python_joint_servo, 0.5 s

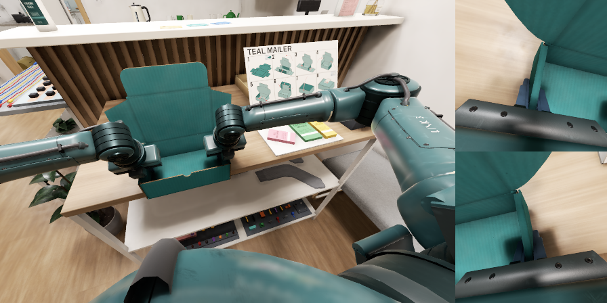R joints 90 39 -100 113 60 -76 81, 489 -128 840, 43 -1 -90, -1 -100 0, 9. L joints 89 34 -99 111 59 -76 81, 498 103 841, 45 -1 -89, -2 -100 0, 10. Torso joints 305. Base. Head -18 44. Camera 106 -25 1237, 68 -22 -69, -31 -95 0
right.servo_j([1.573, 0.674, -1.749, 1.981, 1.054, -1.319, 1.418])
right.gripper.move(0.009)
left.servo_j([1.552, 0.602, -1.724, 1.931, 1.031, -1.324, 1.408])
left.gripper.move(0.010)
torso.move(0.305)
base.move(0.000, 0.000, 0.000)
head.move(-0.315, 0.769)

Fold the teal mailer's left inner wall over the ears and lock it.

right.servo_j([1.569, 0.641, -1.737, 1.907, 1.074, -1.299, 1.363])
right.gripper.move(0.000)
left.servo_j([1.553, 0.600, -1.714, 1.876, 1.057, -1.309, 1.352])
left.gripper.move(0.000)
